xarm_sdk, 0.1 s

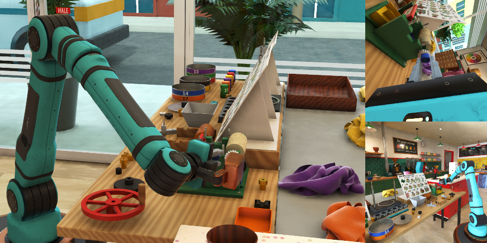R 692 -273 913, 42 89 -16, 18 9 98, 20. Base. Camera 783 -1575 1414, -13 95 -30, 99 14 1
arm.set_servo_cartesian([691.9, -273.0, 913.3, 99.2, -6.9, 153.8])
arm.set_gripper_position(158)
base.move(0.0, 0.0, 0.0)

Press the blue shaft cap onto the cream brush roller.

arm.set_servo_cartesian([728.5, -275.8, 891.8, 94.7, -9.1, 152.8])
arm.set_gripper_position(0)
